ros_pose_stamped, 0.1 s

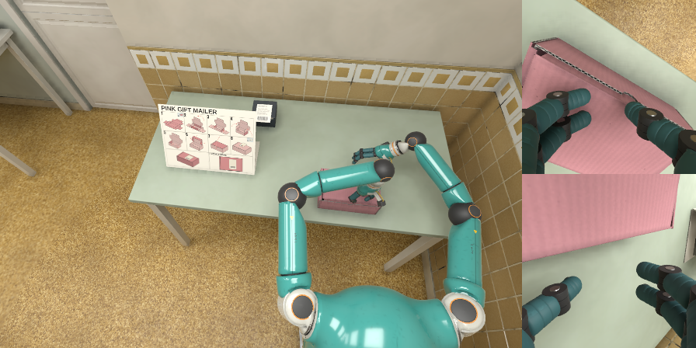R 687 -44 101, 5 66 -75, 6 75 66, 50, tips 0 -34 145, 12 33 147, -12 33 147. L 507 -17 124, 6 4 -100, -41 91 2, 30, tips 0 23 146, 12 -25 147, -12 -24 147. Base. Camera -15 303 1174, 51 6 -86, 6 -100 -3
right_pose: {position: {x: 0.6872, y: -0.0437, z: 0.1011}, orientation: {x: 0.036, y: 0.935, z: 0.352, w: 0.014}}
right_gripper: {position: 0.0496}
right_thumb: {thumb_x: 0.0000, thumb_y: -0.0339, thumb_z: 0.1453}
right_index: {index_x: 0.0115, index_y: 0.0329, index_z: 0.1468}
right_middle: {middle_x: -0.0115, middle_y: 0.0328, middle_z: 0.1468}
left_pose: {position: {x: 0.5070, y: -0.0168, z: 0.1239}, orientation: {x: -0.210, y: 0.977, z: 0.016, w: 0.033}}
left_gripper: {position: 0.0304}
left_thumb: {thumb_x: 0.0000, thumb_y: 0.0233, thumb_z: 0.1458}
left_index: {index_x: 0.0115, index_y: -0.0247, index_z: 0.1466}
left_middle: {middle_x: -0.0115, middle_y: -0.0239, middle_z: 0.1466}
base: {forward: 0.0000, left: 0.0000, turn_left: 0.000}

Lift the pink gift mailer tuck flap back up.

right_pose: {position: {x: 0.6821, y: -0.0986, z: 0.1031}, orientation: {x: 0.036, y: 0.935, z: 0.353, w: 0.013}}
right_thumb: {thumb_x: 0.0000, thumb_y: -0.0339, thumb_z: 0.1452}
right_index: {index_x: 0.0115, index_y: 0.0328, index_z: 0.1468}
right_middle: {middle_x: -0.0115, middle_y: 0.0334, middle_z: 0.1467}
left_pose: {position: {x: 0.4864, y: -0.0230, z: 0.1223}, orientation: {x: -0.128, y: 0.981, z: -0.007, w: 0.145}}
left_gripper: {position: 0.0217}
left_thumb: {thumb_x: 0.0000, thumb_y: 0.0193, thumb_z: 0.1458}
left_index: {index_x: 0.0115, index_y: -0.0197, index_z: 0.1466}
left_middle: {middle_x: -0.0115, middle_y: -0.0189, middle_z: 0.1466}
base: {forward: 0.0002, left: 0.0000, turn_left: 0.000}
